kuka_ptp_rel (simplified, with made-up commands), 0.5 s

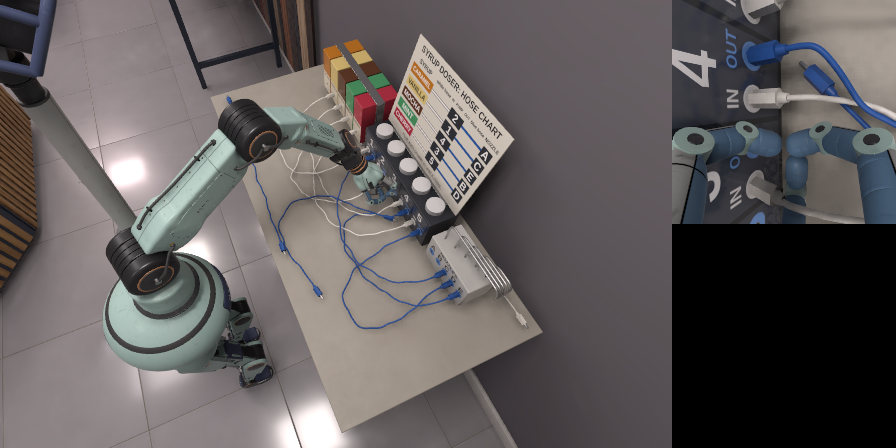R joints -17 50 85 114 -35 109, 669 69 53, 48 -39 -78, -63 47 -62, 10, tips 0 -11 132, 9 5 132, -8 16 134. Torso joints 316. Base. Camera 247 -498 1086, 19 45 -87, 92 -40 -1

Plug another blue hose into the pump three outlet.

PTP_REL {A1 -4.20, A2 -1.76, A3 6.52, A4 -8.99, A5 -2.27, A6 13.10}
GRIP(35.4)
SET_thumb({thumb_x 0.0, thumb_y -12.2, thumb_z 0.5})
SET_index({index_x 11.6, index_y 6.8, index_z -0.3})
SET_middle({middle_x -19.7, middle_y 2.8, middle_z -2.4})
SET_base({forward 0.1, left -0.2, turn_left -0.05})
